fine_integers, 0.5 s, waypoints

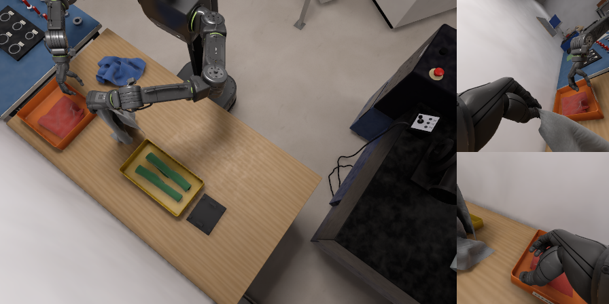R 578 -164 992, 1 48 -88, 100 -1 0, 40, tips 12 13 105, 18 65 105, 3 66 105, -10 66 102, -23 67 92. L 613 83 1173, 20 -41 -89, -40 80 -46, 0, tips 11 -33 105, 18 -41 105, 4 -42 106, -10 -38 102, -23 -40 92. Base. Camera 734 724 2095, -24 -16 -96, -55 84 0
57776,-16395,99152,-19499,-19360,-5019,3975,1246,1313,10461,1813,6541,10536,314,6556,10487,-1036,6595,10209,-2339,6731,9194,61270,8262,117275,-6745,28775,-6949,0,1092,-3319,10474,1830,-4079,10510,354,-4174,10628,-1007,-3821,10227,-2341,-3975,9220,0,0,0

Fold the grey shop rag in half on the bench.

56583,-16593,99909,-18244,-18080,-6628,4000,1256,1289,10462,1811,6547,10534,316,6562,10483,-1034,6612,10211,-2343,6746,9193,60470,7833,126017,-5582,28656,-8447,0,1835,-7123,8103,1493,-1899,9314,423,-2869,9907,-1051,-3899,10220,-2340,-4010,9216,23,-11,-1
